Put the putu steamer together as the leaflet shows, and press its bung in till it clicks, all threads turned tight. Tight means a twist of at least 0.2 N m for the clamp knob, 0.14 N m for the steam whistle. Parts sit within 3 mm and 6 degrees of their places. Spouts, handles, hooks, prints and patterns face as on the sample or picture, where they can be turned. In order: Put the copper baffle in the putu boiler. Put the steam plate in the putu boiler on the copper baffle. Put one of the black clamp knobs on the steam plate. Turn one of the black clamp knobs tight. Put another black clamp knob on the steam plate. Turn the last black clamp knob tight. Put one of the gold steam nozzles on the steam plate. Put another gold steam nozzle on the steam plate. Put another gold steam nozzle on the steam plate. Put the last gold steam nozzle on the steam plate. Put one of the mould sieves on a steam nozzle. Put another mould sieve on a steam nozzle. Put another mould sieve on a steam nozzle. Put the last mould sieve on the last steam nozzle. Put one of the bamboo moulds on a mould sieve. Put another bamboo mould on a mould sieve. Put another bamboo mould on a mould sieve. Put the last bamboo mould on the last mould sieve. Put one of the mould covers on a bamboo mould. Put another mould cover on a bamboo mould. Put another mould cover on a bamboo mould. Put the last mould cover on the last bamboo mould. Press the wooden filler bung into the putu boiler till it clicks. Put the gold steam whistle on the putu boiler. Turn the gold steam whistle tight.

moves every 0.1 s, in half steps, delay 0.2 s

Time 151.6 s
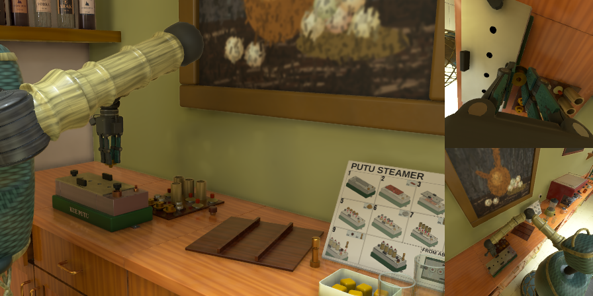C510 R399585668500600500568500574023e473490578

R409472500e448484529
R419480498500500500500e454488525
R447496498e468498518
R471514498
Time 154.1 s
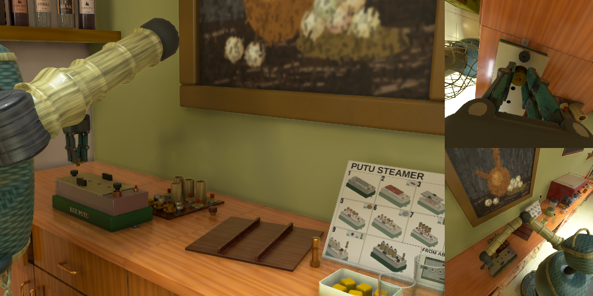C510 R373585666500600500568500574023e456487588

R508526494e508516502
R502518499e501510502
R500516500e499508504
R500518500
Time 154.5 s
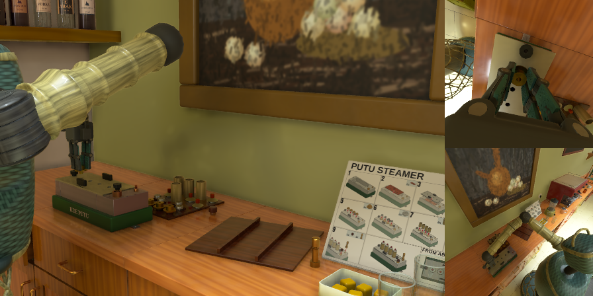C510 R376592665500600500568500574023e459491588

R500518500
R501516498
R499516498
R500516500
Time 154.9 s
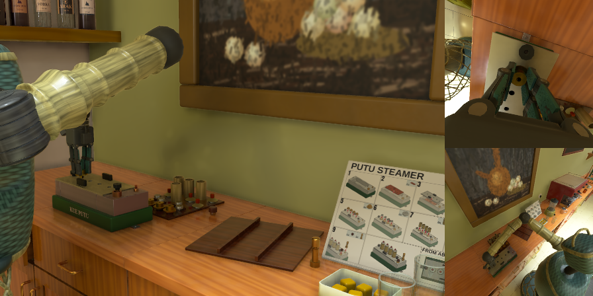C510 R376596665500600500568500574023e458493589

R500508500
hold
hold
R500500500500500500514
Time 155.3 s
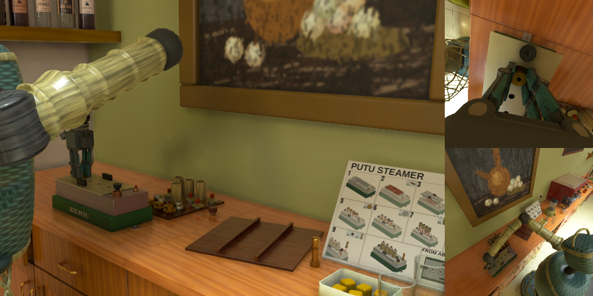C510 R376599664500600500567500574023e458494590

hold
hold
hold
hold
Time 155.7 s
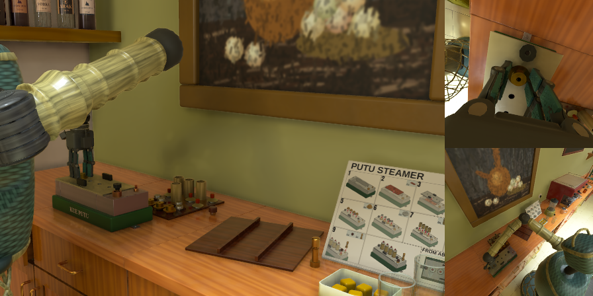C510 R376599665500600500567500574037e458494590

hold
R500490500
R500474500
R506454500e508480488
R519444497500500500505e518478480
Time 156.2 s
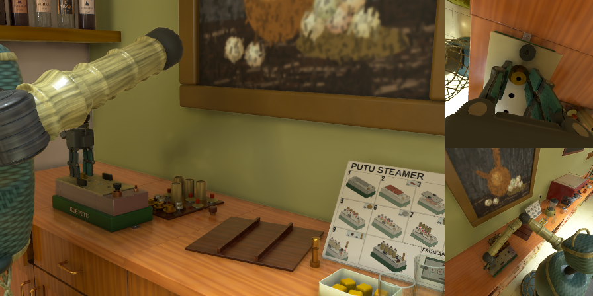C510 R376597665500600500568500574038e458493590

R554456494e538482469
R585478492e555492459
R600498490e562502455
R605510490e560508456
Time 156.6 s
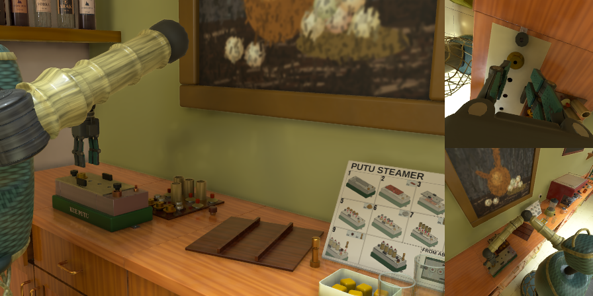C510 R384587664500600500568500574043e463489585

R602514491e558510456
R600514490e554512457
R602514491e552512456
R602516491e549514458
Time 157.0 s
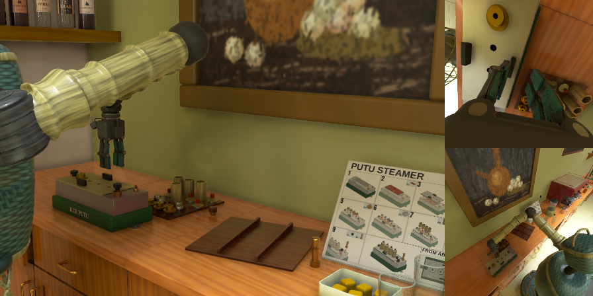C510 R404589662500600500567500574043e476490575

R598526492e546520461
R589540492e540528468
R566560493e528536483
R540572497e515540500
